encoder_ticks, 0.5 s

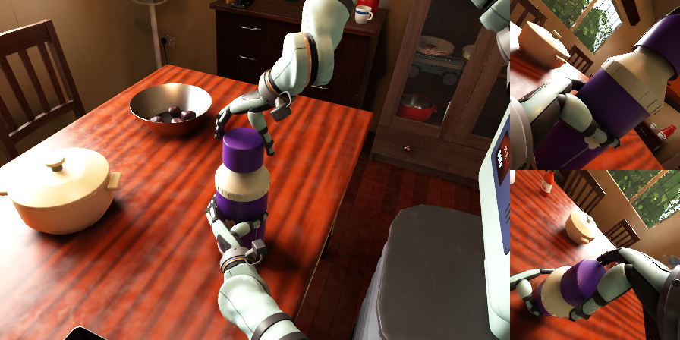R joints 121 46 -125 123 74 -64 139, 449 -115 283, 0 0 -100, 99 -12 0, 81, tips 13 -14 101, 18 93 102, 4 94 103. L joints 19 3 -35 66 145 -28 -30, 446 -105 129, -5 -100 3, -100 5 0, 81, tips 13 11 103, 18 -98 98, 3 -99 101. Torso joints 329. Base. Camera 227 407 674, 28 -73 -63, -92 -38 4
3422,2572,631,3443,2894,1321,3624,81,13,-14,101,18,93,102,4,94,103,2268,2083,1647,2795,3699,1728,1710,81,13,11,103,18,-98,98,3,-99,101,329,0,0,2048

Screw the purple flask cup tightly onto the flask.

3476,2631,449,3360,2689,2018,2781,81,13,-14,101,18,94,102,4,94,103,2268,2082,1648,2795,3699,1728,1710,81,14,-34,101,17,-75,105,3,-79,104,328,0,0,2048
